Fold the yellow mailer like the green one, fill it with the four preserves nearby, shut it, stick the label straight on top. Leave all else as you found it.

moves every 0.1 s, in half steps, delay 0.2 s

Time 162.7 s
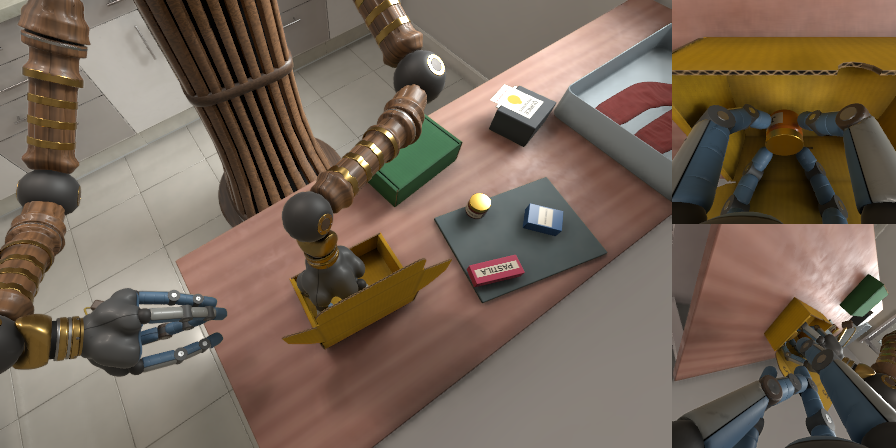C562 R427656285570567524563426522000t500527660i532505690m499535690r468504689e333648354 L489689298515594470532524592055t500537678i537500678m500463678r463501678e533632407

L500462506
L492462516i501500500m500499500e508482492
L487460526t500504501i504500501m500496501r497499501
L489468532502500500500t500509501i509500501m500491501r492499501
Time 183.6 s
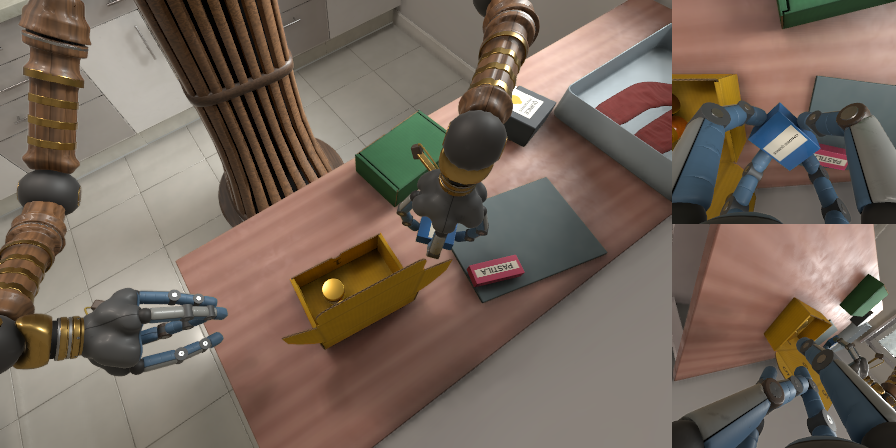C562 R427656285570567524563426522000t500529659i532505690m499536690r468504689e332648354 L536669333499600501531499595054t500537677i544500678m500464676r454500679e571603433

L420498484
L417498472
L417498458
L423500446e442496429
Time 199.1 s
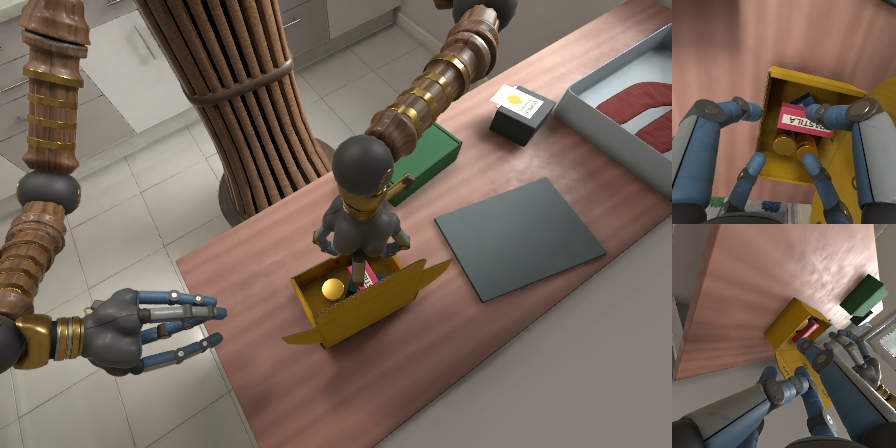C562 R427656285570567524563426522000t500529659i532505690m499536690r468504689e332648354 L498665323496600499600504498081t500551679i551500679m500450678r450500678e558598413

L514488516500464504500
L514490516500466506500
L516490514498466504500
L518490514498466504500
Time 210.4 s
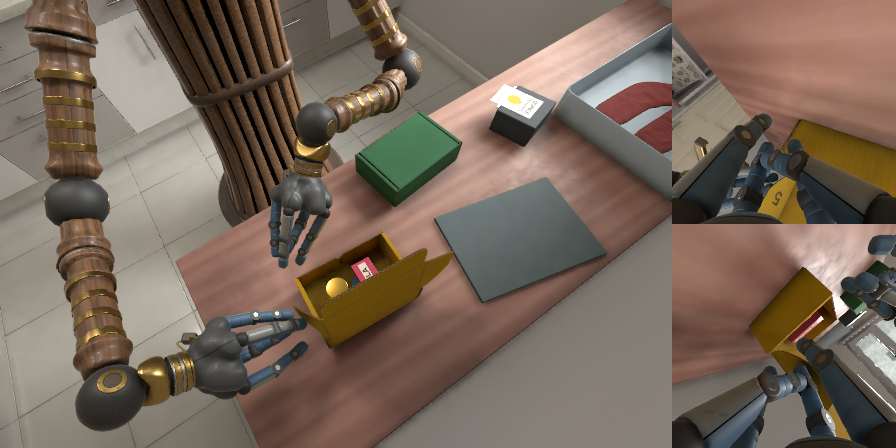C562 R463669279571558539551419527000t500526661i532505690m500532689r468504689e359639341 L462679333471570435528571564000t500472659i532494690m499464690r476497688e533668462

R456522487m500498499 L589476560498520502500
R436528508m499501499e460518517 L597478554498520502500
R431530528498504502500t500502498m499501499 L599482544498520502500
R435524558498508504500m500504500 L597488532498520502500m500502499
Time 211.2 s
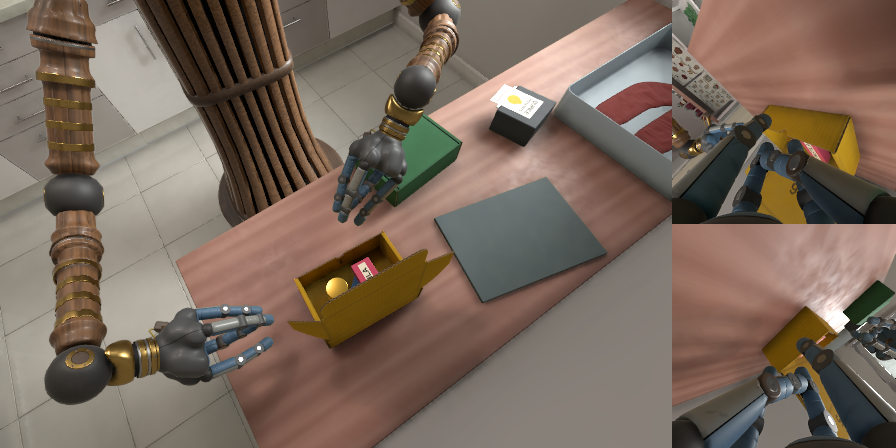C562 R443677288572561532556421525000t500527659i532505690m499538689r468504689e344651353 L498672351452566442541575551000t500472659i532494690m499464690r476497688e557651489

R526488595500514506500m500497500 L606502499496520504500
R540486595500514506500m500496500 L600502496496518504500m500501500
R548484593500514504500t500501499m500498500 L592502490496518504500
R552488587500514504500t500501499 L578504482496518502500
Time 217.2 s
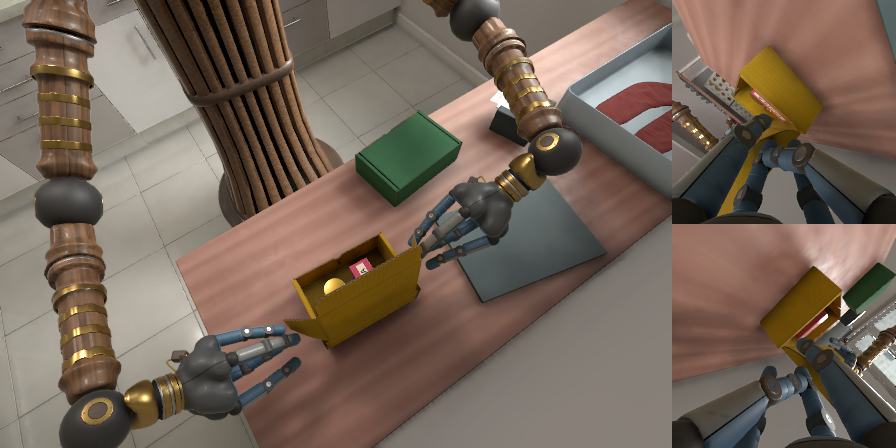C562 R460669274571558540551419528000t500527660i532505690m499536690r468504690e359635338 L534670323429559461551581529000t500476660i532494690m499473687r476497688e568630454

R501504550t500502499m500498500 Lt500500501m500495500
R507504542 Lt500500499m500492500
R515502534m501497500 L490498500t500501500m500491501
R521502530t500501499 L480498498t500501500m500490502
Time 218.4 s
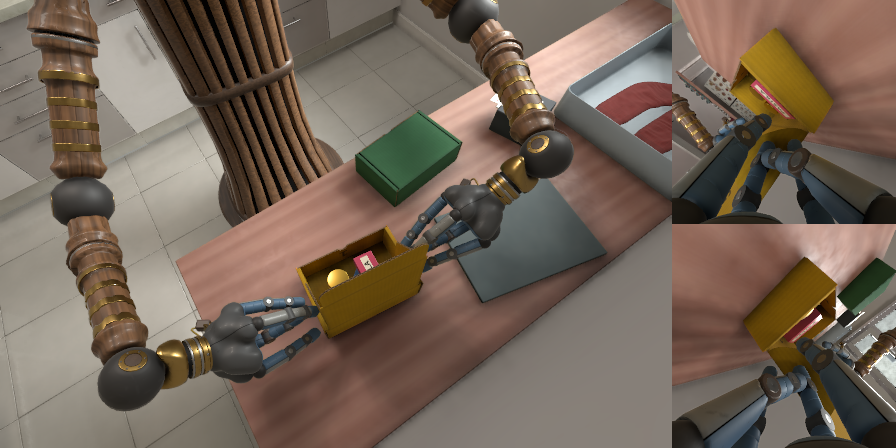C562 R466670285571558539551419528000t500526661i532505690m499532689r468504690e357643344 L533669322429559461551581529000t500474661i532494690m500467689r476497688e568630453

R495478454496500504500m500499499 L530480479502500496500m499503500
R511464466496500506500t500502499m500500499 L511464470504500492500t500499499m500501500
R529444477496500508500t500501499 L501444460504500492500
R544430487496500508500m500501500e537438463 L497428454504498492500t500499499m500500499
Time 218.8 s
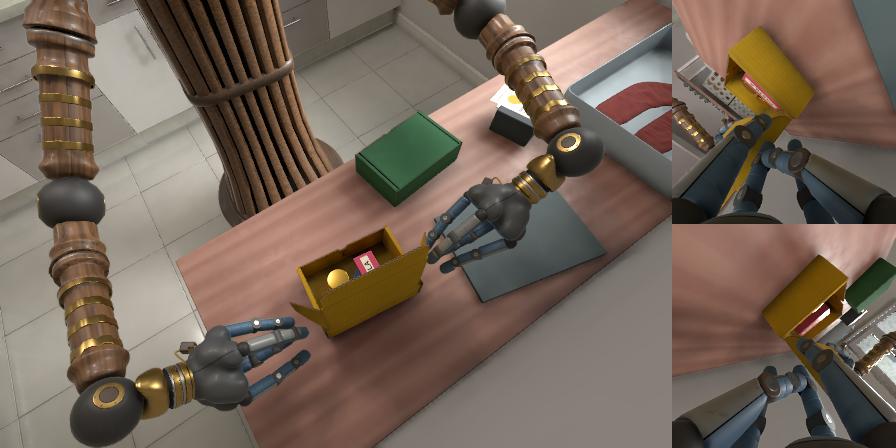C562 R464667276570560538553420529000t500526661i532505690m499532689r468504690e359636339 L541666319430560462552580530000t500475661i532494690m499467690r476497688e569626450

R534446495 L497446468
R510478500t500501499 L498478490500500498500m500501499
Rm500499500 Lt500499499
R498500502498500500500 Lt500498499m500503499
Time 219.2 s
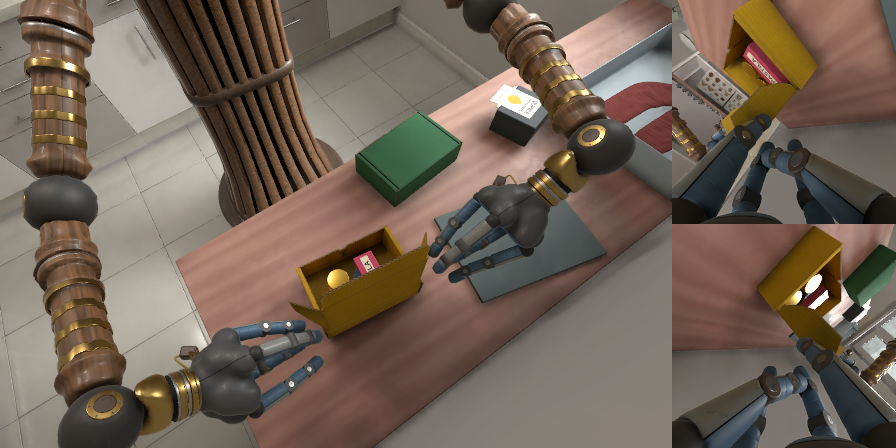C562 R471655273567564537556423530000t500527660i532505690m499534689r468504690e365626332 L541655311432564463555577532000t500474661i532494690m499466689r476497688e570615440

Rm500498500
Rt500502499 Lm500502500
Rt500501500m500497500
R496498502t500502499m500496499 Lm500502500
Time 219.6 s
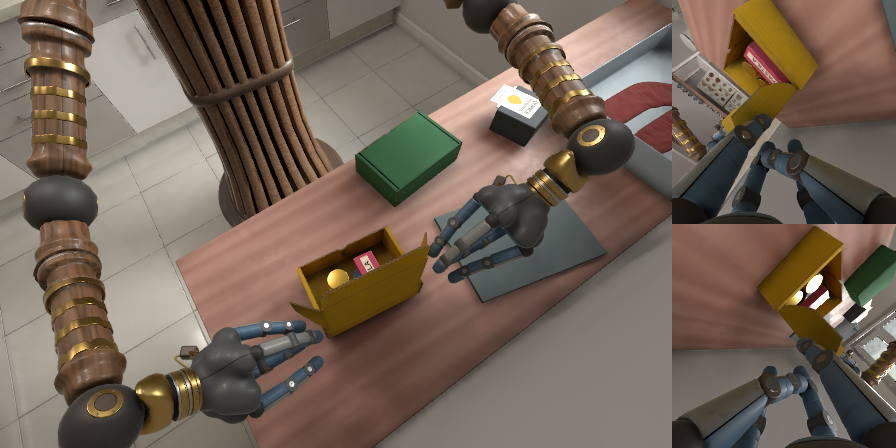C562 R471655273567564537556423531000t500527660i532505690m499534689r468504690e365626332 L541655311432564463555577532000t500473661i532494690m499467689r476497688e570616440

Rt500501499m500495499 Lm500505499
Rt500501499m500499500 L496498500m500502500
Rm500499500 Lm500502500
hold
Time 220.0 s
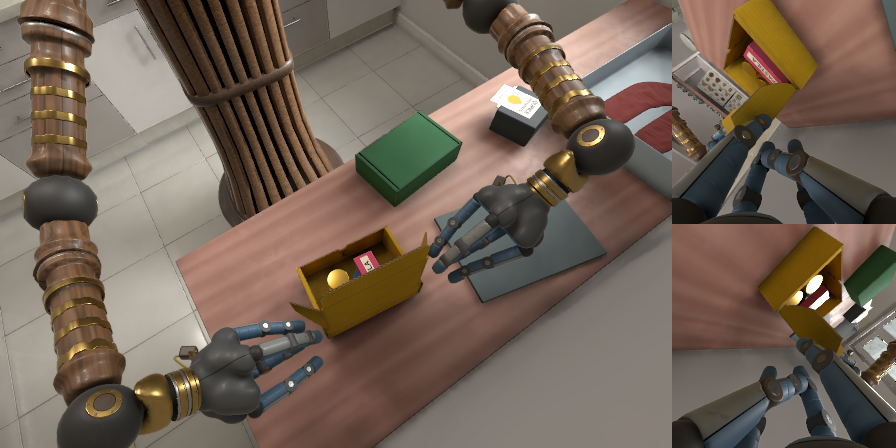C562 R471655273567564537556423531000t500528660i532505690m499534689r468504690e364626332 L541655311432564463555577532000t500474661i532494690m499467689r476497688e570616440

Rm500499500 Lm500502500
R498498506500502500500
R498498518500506500500 L496498500500504500500
R499498526500508500500 L494496498500508500500
R499496526500508500500 L494496498500510500500
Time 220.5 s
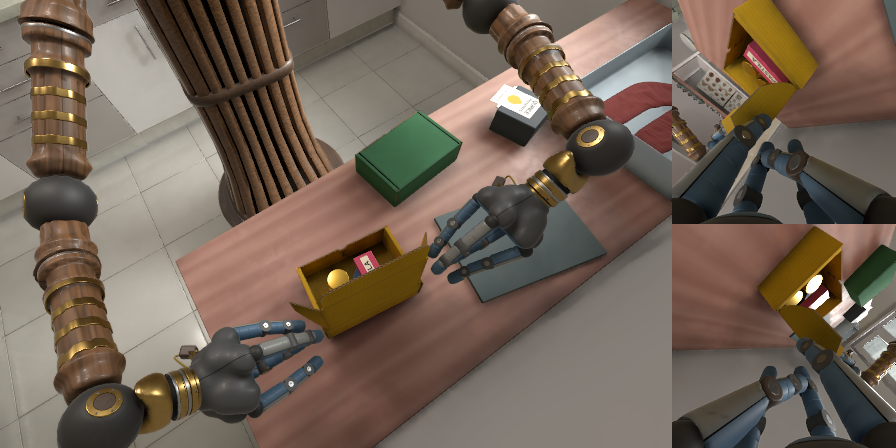C562 R471655274567564536557424530000t500528660i532505690m499536690r468504690e363628334 L540655311432564463555577532000t500474661i532494690m499465690r476497688e569615439

R501498530500506500500 L488498500500508500500t500499499m500502499
R505502536t500502499 L474504511e498500498
R509506542 L464506519
R511508542500500498500t500501499 L462508519m500502500
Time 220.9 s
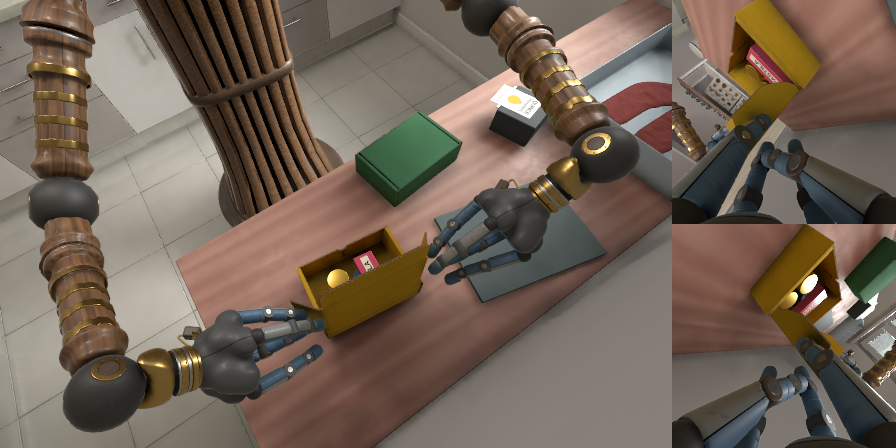C562 R471655280569565532559424527000t500528660i532505689m499536690r468504690e359634338 L538655310430564468557577528000t500474661i531495689m499466690r476497688e569615437

R509514540t500502498i501502500 L464512519i502499500
R501520538m501497500 L471518525t500498499
R495520532502500500500t500501499i502503500m502497500 L477520525i504498501
R496510518t500501499i503503501 L488510514t500499499
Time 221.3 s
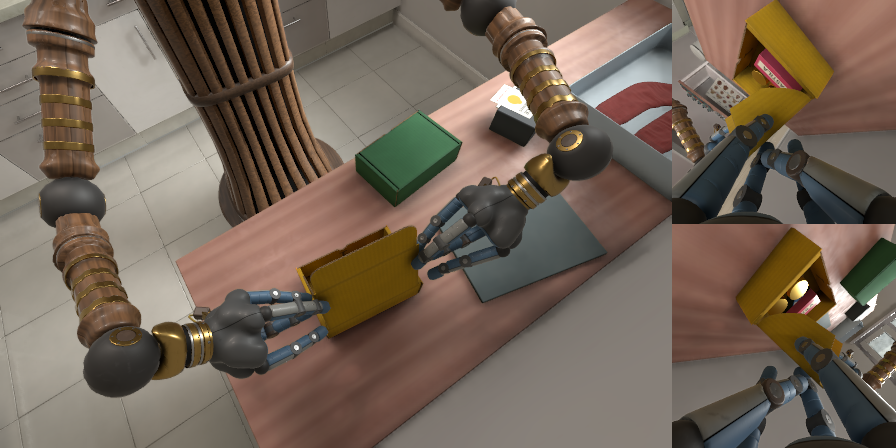C562 R473658288570564532558423527000t500528660i530503689m498536690r468504690e357641342 L531658315430564468557577528000t500474661i529496689m499465690r476497688e569619443

R498504508m502492499 Lt500499499
R500500504t500501499i504504501m502491498 Li502497500m500504499
Rm502492498 Lt500496497
R498502508t500501499i504503500m502490497 L494502506t500495496
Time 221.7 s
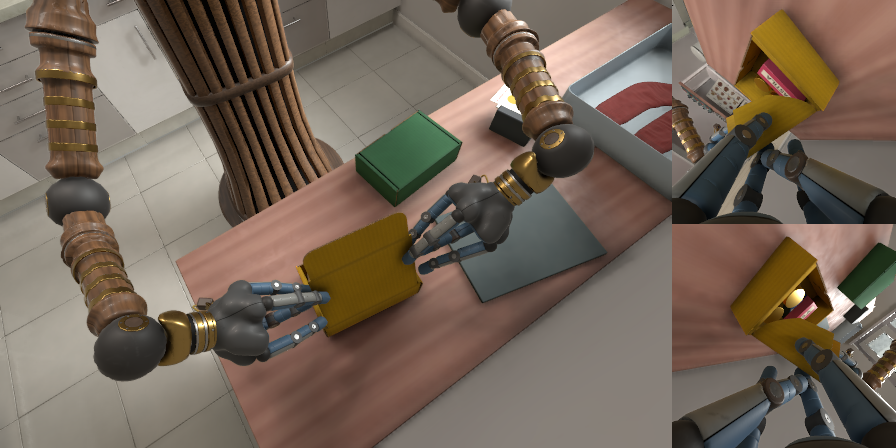C562 R472660291570564532558423527000t500528660i531505690m498538691r468504690e356643344 L529660317430564468557577528000t500473661i533496690m499465690r476497688e569621444

R490512518e490508508 L490512516t500498499
R487522526m502490497 L489522524t500498498i501497500m500503500
R489528526i503503501m503491498 L489526524i500497500m500503499e498514514
R491532522i501503500m503491498 L490530520500502500500t500499498m500505499
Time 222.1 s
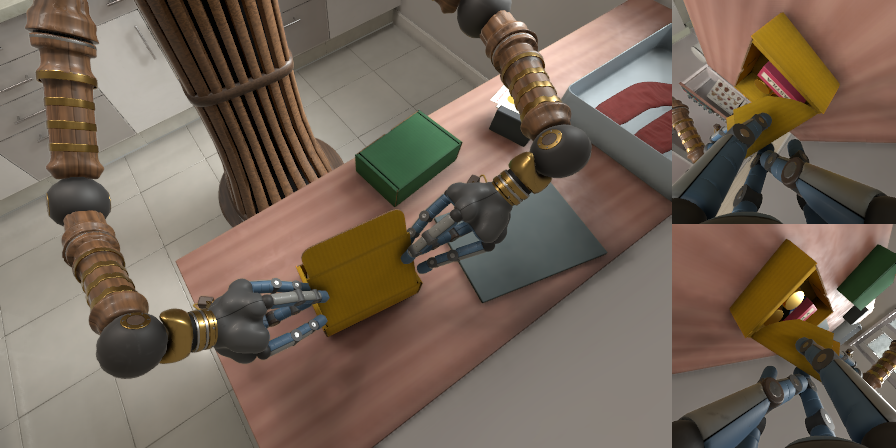C562 R472661293570564532558423527000t500528660i532505689m498535690r468504690e354644345 L528661318430564468557577528000t500472661i533495689m499464690r476497688e569622446

R490536518t500500499i501504500 L492532516m501507498
R492534514m503490497 L494530514
R496518508t500503497m503489497 L496514508t500498498
Rt500505495m502488497 Li499497500m501506499r492500501
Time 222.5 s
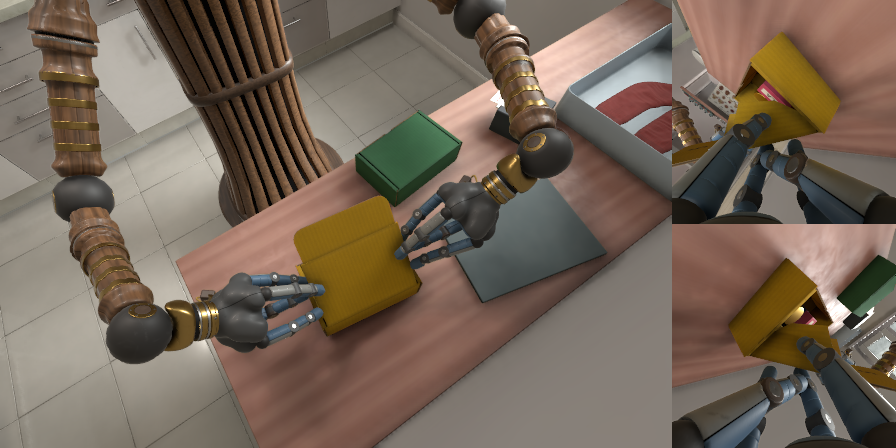C562 R469669298570564532558423527000t500527660i534505690m499536690r468504690e352650351 L526669323430564468558577527000t500473660i533495690m499464690r476497688e568627450

Rt500502498i499504500 Lm501506499r491500501
Rt500501499 Li498497500m501507499r490501501
R494496500498502502500 L500500502m501508498r489501501
R480484496498504504500i499504500m502487496 L504500504i499497500r489501501
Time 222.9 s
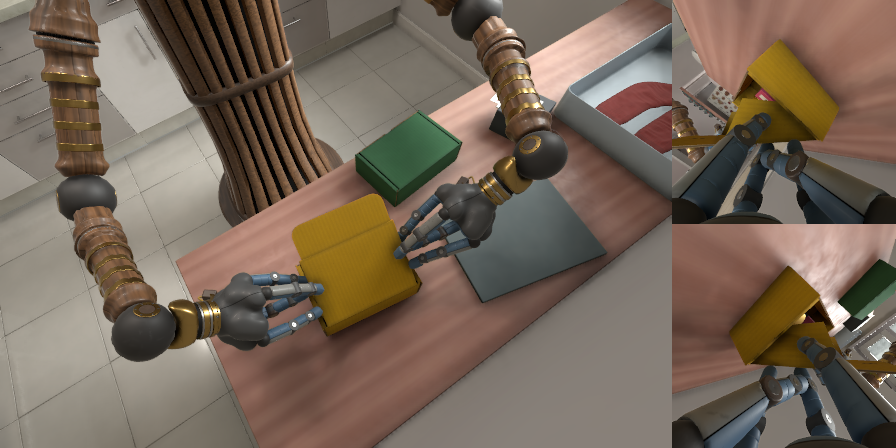C562 R469670298570564532558423527000t500528660i534505690m499535690r468504690e352651351 L526670324430564468558577527000t500473661i533495690m499465690r475496688e568627451

R468464505498504506500t500501499i499503500m502487496 L506498506i502497500m500509497r490500501
R465438525496504508500i499502500m502490497 Lt500498498i500498500r494500501
R467424545496504510500i499498500m500497499e470488495 Li499498499m501509497r501500499
R473422559496502510500t500501498i499497500m499500499e474484491 Li499498499m502509498
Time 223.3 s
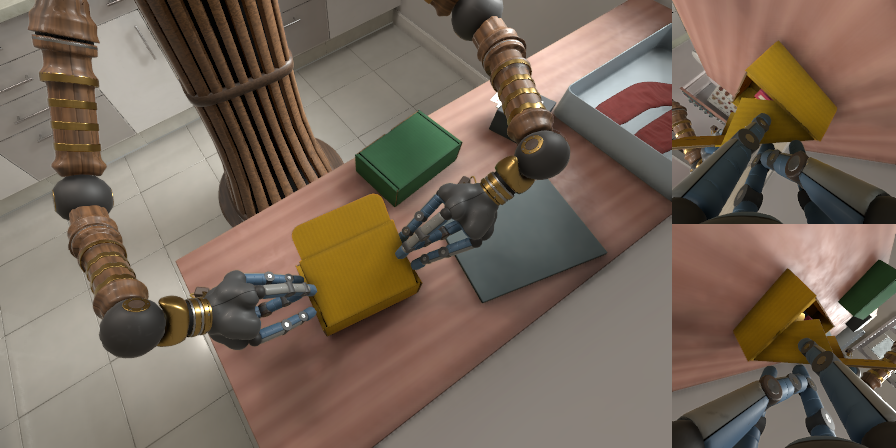C562 R464665299568567529561425526000t500527661i533508690m500531689r468504690e348650352 L528670324430564468557577528000t500473661i532494690m498466690r472497689e568627451

R486424564496500512500i500497500m499501499e486478484 Li501498500m502510498r501500499
R506428568496498514500t500500499m500501499e501468472 Li501499500r490500502
R526436571496494514500 Li500499499m503510497
R540452571496494514500m500502500 Li501499500
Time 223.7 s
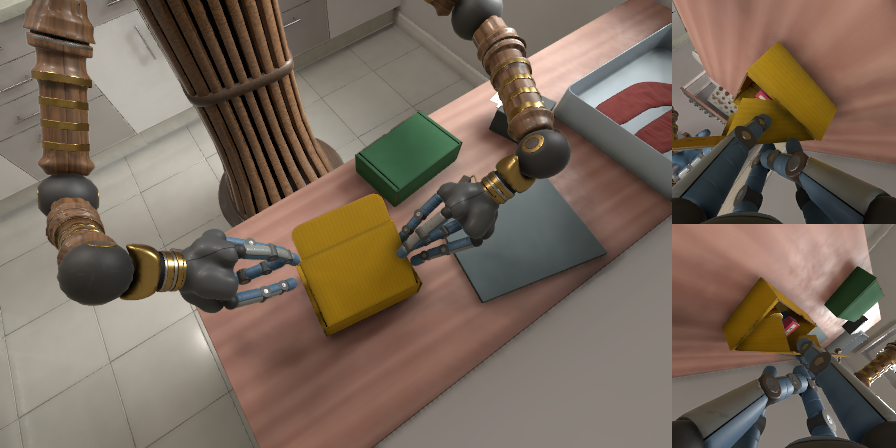C562 R460648311563574525568432528000t500527659i532505690m499533688r468504690e343646349 L528670324430564468557577528000t500473661i532494690m498466690r481497687e568627451

R556470565496496512500t500501499m500501500 Lt500499498i500499499
R575488556496496508500t500498503m500498500 Lm503511497
R583500550498498504500 Lm503509498
R569506546500500502500t500499502e550492489 Lt500498498i500499500
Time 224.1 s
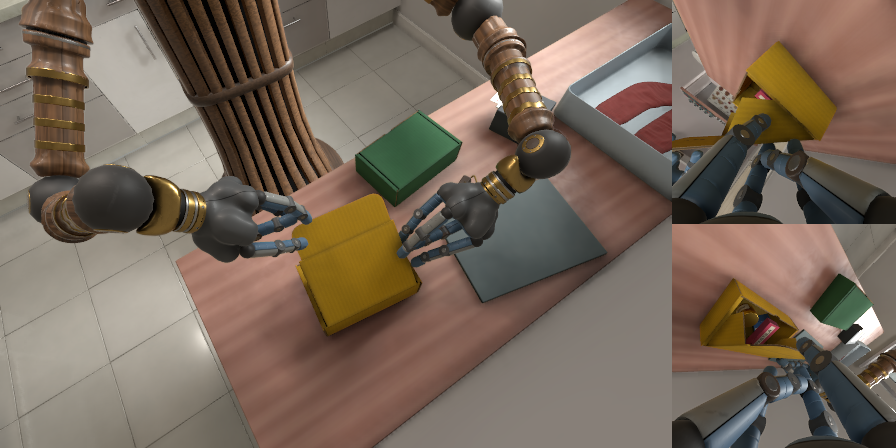C562 R470640326554581524574441532000t500528659i532505690m499535688r468504690e353640342 L527670324430564468557577528000t500473660i533494689m498467689r476497688e568628451

R541520545t500501499m500496500e526506501 L502494500502498498500t500499499i501499501m504511497
R505542550t500503497m500497500 L512482492510492498500t500498498
R481560548t500503497 L522472479518486500500t500499499i497499500e509458468
R477562543m500499500r498499500 L523470465522480499500t500498498m501505498e507446452
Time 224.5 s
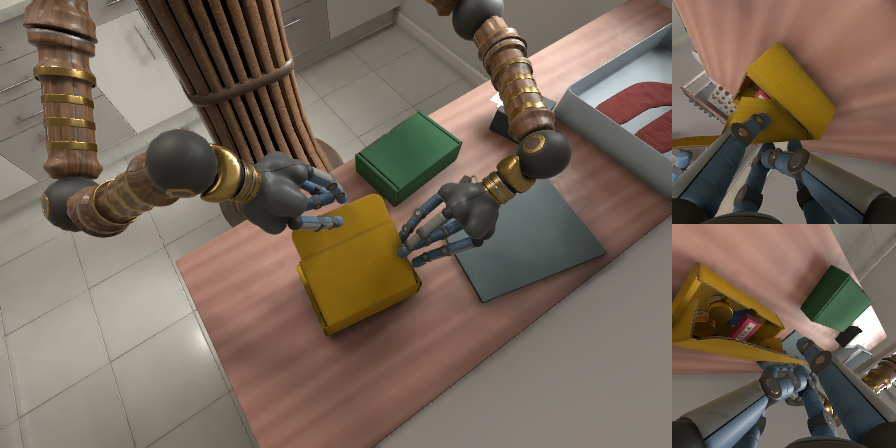C562 R483644337552582524575443533000t500526661i532505690m499533689r468504690e359642343 L529670324430564469557576530000t500474661i535494690m499468689r476497688e569626450

R483560534t500503498 L521472455526478497500t500499498i498501499m499497500
R487558528500498502500t500503498r501498500 L517478452526476497500t500498498m499496500
R489558522498498502500r503499499 L513484454526476499500t500499499m499494501
R490560518496500500500t500504497r505499499 L507492464526476501500t500498498m500493501
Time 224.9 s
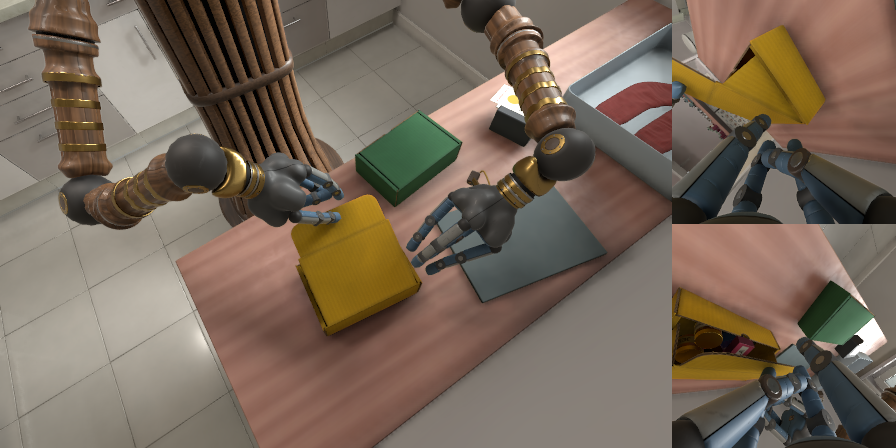C562 R479657345553581523574442533000t500527661i532505690m499533689r465504690e354653353 L534664316435570471551569551000t500474660i531494689m499467689r476497688e570614439

R492562516496500498500t500501499m500498500r504499499 L501498472524476503500t500503503m500501500
R492564512494500498500t500502498r503498499e485534542 L495506476522474507500t500503503m500502500
R494554508494500498500m500498500r503498499e487526534 L491512476522474509500t500502503m500502500
R496528506t500501498m500498500 L489518478522476509500t500501501m500504499
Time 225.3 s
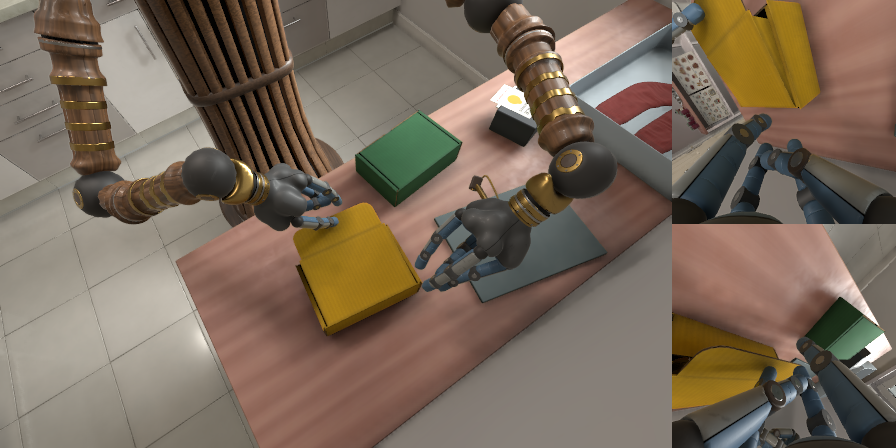C562 R478669349554582522574442535000t500528661i532505690m499535689r467504690e352660361 L536663308438574474540559570000t500473659i532494689m499462689r476497688e568609431

Rt500501499m500498500 L487520478522476507500m500503500
Rt500501499m500498500 L484522480524474507500t500497498m500503500e477494465
Rt500500501 L482524482524474509500t500493495m500502500e477494467
Rt500501499m500497499r501497500 L480524484522474509500t500493494e477502469
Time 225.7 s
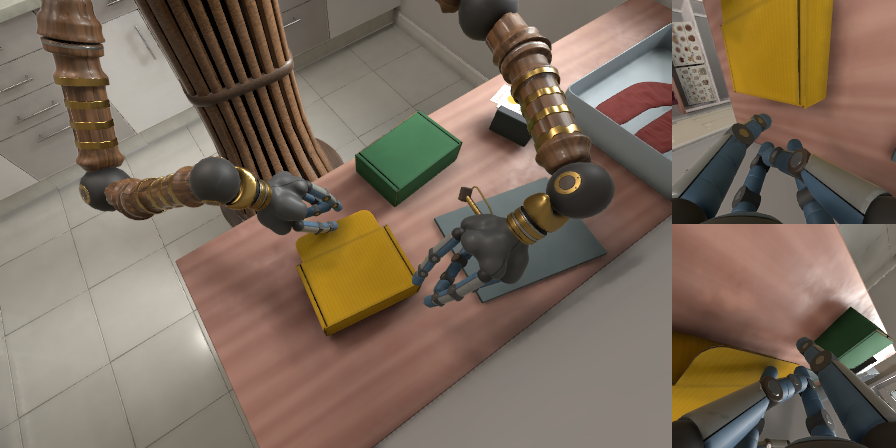C562 R477677349555581519573442536000t500527661i532505690m499536690r469505689e349664367 L534668302437574475518545588000t500476662i532494689m499466689r476497688e562608423

Rt500501499 L476524485522476507500t500497498m500502500e471510471
Rt500503497r501496500 L472522487522476507500t500499499m500502500e473508471
Rt500501499m500498500 L464524487522474509500m500502500e475506473
Rt500501499m500498500r500496500 L456524487522474507500t500498498
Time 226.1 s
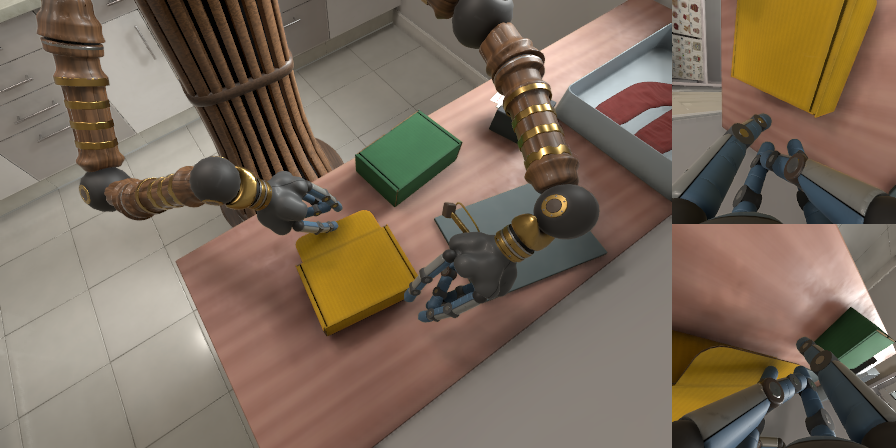C562 R477677350555582519573442536000t500526661i532505690m499535690r469505689e349664366 L529674298437574477498528596000t500473661i532494689m499465690r476497688e558609417

Rt500501499 L448526485524476507500t500499499m500503499
Rt500504496m500496499r500496500 L444526485524476507500
L444524489522476507500
Rt500504496 L454518495518478508500t500499499m500502500
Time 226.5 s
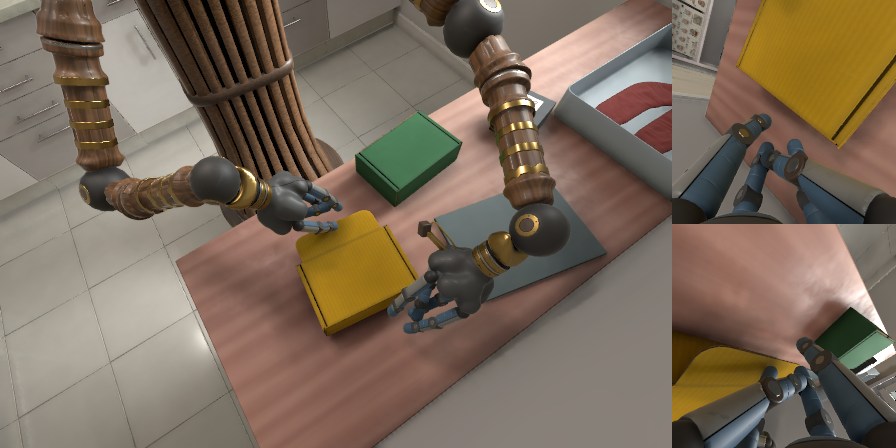C562 R477677350555582519573442536000t500526661i532505690m499536690r469504689e349664367 L519680295436574478477509597000t500473661i532494689m499465690r476497688e553611412

Rt500504496r500495501 L466514503512484506500
Rm500497499 L474510515506494502500
Rm500498499 L480506520m500504499e506502508
Rr499495500
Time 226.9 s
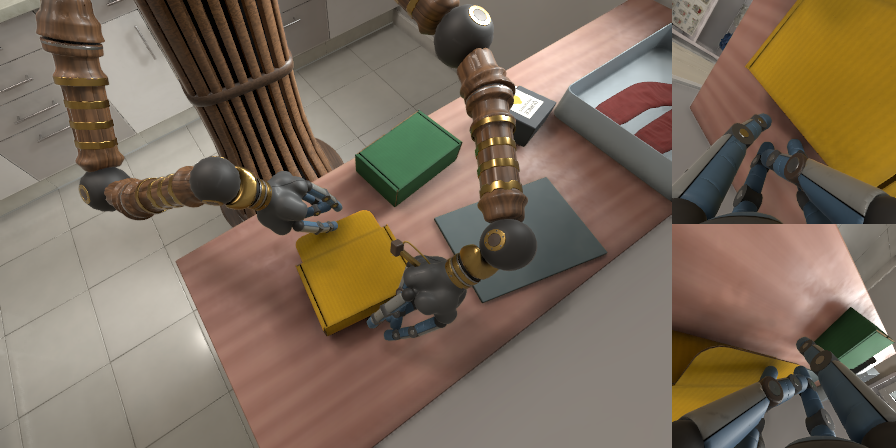C562 R477677350555581520573442536000t500528660i532505690m499535690r469504690e349664367 L510684294435573479464495593000t500473661i532494689m499464690r476497688e552614413

Rr506495498 L498498504
Rm500501501r497495500 L500498502500500500500
Rm500502501 Lt500499499m500502500
Rr489497502
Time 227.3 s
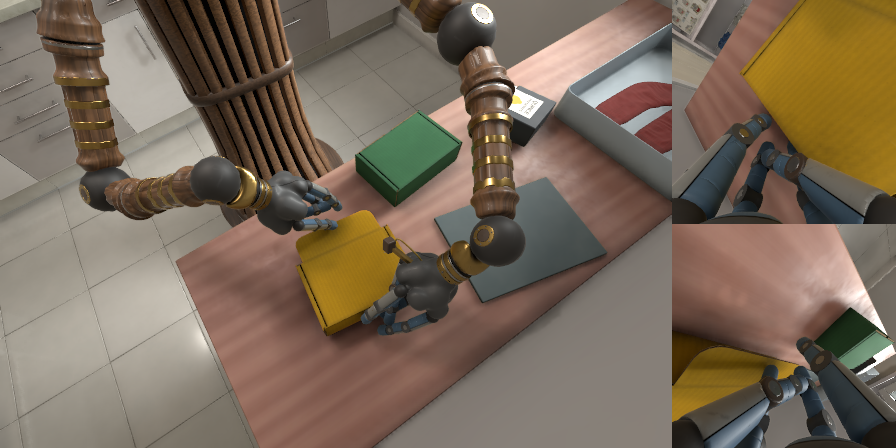C562 R477677350555581520573442536000t500528660i532505690m499535690r476502688e350664366 L508685296435573479464495593000t500474662i532494689m499465690r476497688e553614414

R500494498t500501500m500496499r488497502
R504478490m500496499r487498501 Lt500496496m500503499
R504476488r487499501 L498498502
R502498498496500498500r494501500
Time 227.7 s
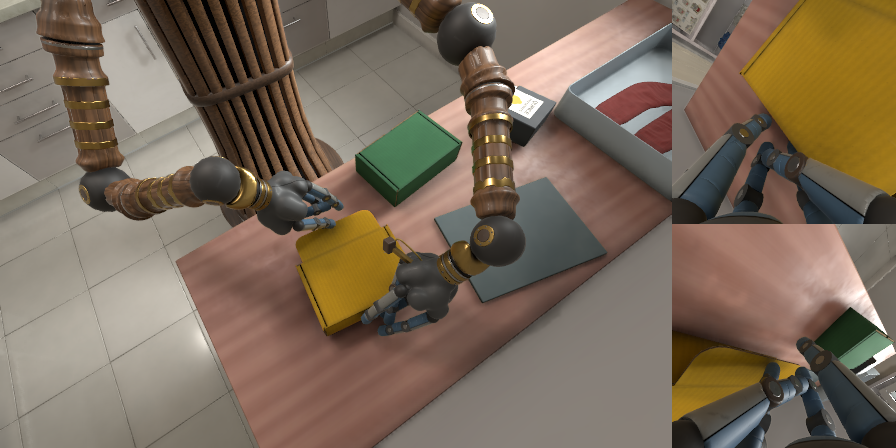C562 R477676349554582520573442536000t500529659i532505690m499538691r476501688e350664366 L508685296435573479464495593000t500474662i532494689m499464691r476497688e553614414

R498524506494500496500t500499500r497502500 Lt500498498
R498538506492500496500t500499500r500502501 L498496506m500502500
R500544500490500496500t500501499m500498500r496501501 L498496506
R504546494488500496500t500501499m500498500r498499501 L498500506
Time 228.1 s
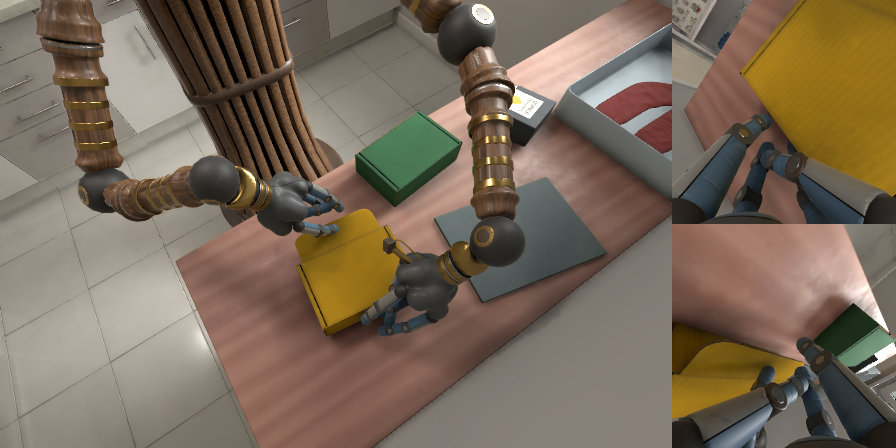C562 R478677348556581517572442538000t500528660i532505690m499537690r466504689e349665368 L508685296435573479464495593000t500473661i532494689m499465690r476497688e553614414

R508542488486500496500t500504497m500497500r501496500 L498500506m500504499
R508532486486500494500t500502499m500495499r501494500
R508522486486500494500m500494499r499493501 L498498504r491500501
R506518486486502496500t500500499m500494499 L496498506r490500501
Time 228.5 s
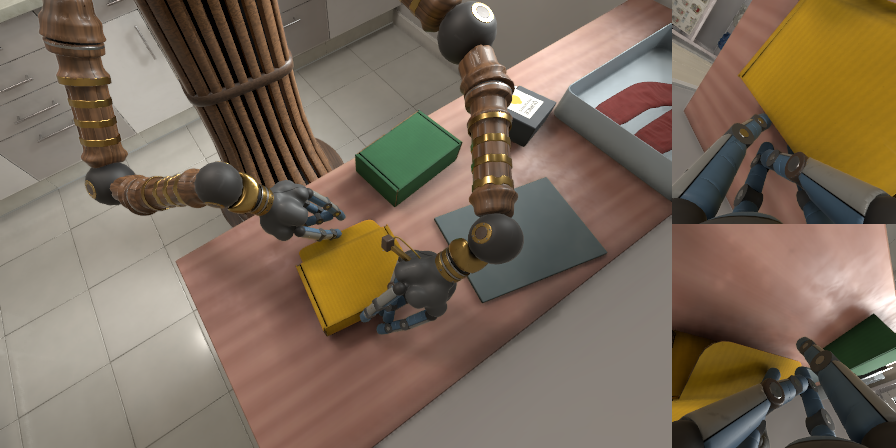C562 R479685346560580509570443544000t500529660i532505690m499538691r473510687e347670376 L508685297436573479464495593000t500473661i532494689m499464690r476496688e554614415

R504514490490502498500t500500499m500495499r492492503 L496498506m500502499r489501501
Rt500501499m500496499 Lr489502501
Rt500500499r488490505 Li500501501r488503501
Rt500502498r486489505 Lr488504501
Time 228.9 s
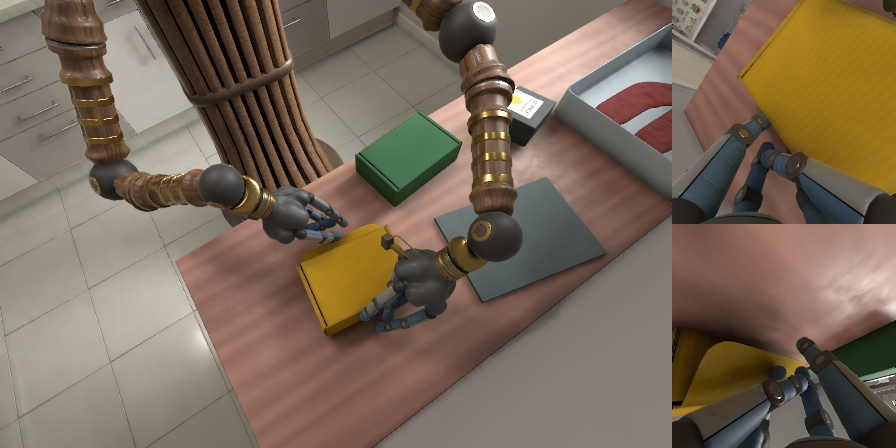C562 R480687343563578502567444549000t500527660i532505690m499537691r481511685e346671379 L507685297436573479464495593000t500473661i532494689m499465690r475494688e554614415

Rt500500499r479488506 Li499502500r489504500
Rt500499501m500497499r474487507 L498500504i499502500r491504500
Rr473487507 Li501502500r489505501
R502508490r473486506 Lt500498498i500502500r495505501
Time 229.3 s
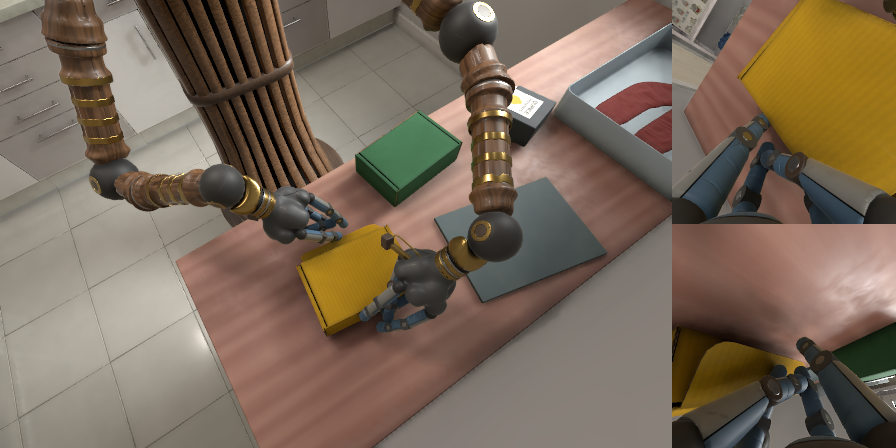C562 R480687344563578502567444549000t500527660i532505690m499536690r481510686e346671379 L507685297436573479464495593000t500473660i532494690m499465690r467494688e554614415

R504510486m500499500r472485506 Lr496506502
R504508486r467484506 Lt500497498m500502500r498506502
R500504494502502504500r461483506 L496502502i501503500r499507501
R494492508510502506500m500497499r465482506e503488476 L498500500t500499499i501504500r500507501
